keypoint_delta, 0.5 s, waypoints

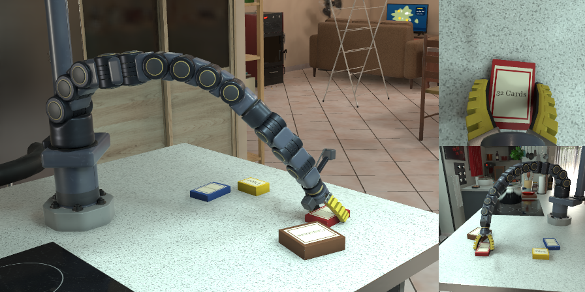R 238 537 1339, 43 80 43, 71 0 -70, 57. Camera 1455, -1 27 96, 100 3 0

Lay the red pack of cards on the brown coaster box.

R489471495513499490494500499
